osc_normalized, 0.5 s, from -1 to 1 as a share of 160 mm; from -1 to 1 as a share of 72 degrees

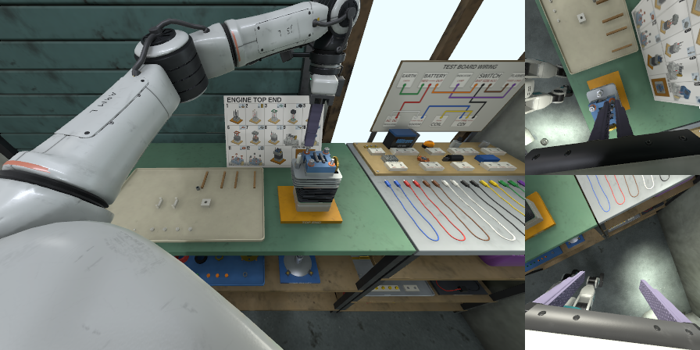R 405 -303 298, 0 0 -100, 0 -100 0, 128. L 569 178 252, -1 1 -100, 91 41 0, 12. Base. Head 34 42. Camera 140 46 505, 62 42 -67, 56 -83 0

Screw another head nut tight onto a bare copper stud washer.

[0.000, 0.000, 0.000, 0.000, 0.000, 0.000, -1.00, 0.006, -0.010, -0.002, 0.000, -0.007, 0.007, 1.00, 0.000, 0.000, 0.000, 0.000, 0.000]
